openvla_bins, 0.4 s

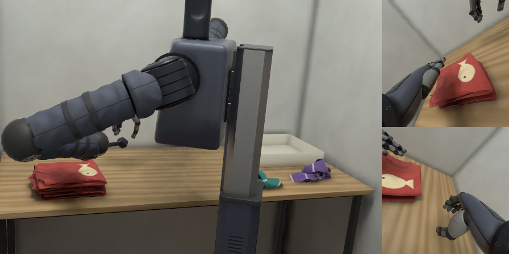R -245 24 1706, -16 95 25, -97 -20 13, 50, tips 15 14 124, 21 79 126, 4 79 125, -13 80 121, -27 82 109. L -367 141 1453, -29 81 51, 54 58 -61, 28, tips 56 -104 74, 27 -141 100, 5 -153 102, -17 -142 101, -40 -123 85. Base. Camera 610, 7 -97 -24

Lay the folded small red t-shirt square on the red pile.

128 128 128 128 128 128 132 128 128 128 128 128 128 128 128 128 128 128 128 128 128 128 141 132 169 136 139 136 74 128 128 128 128 128 128 128 128 128 128 128 128 128 128 128 128 128 128
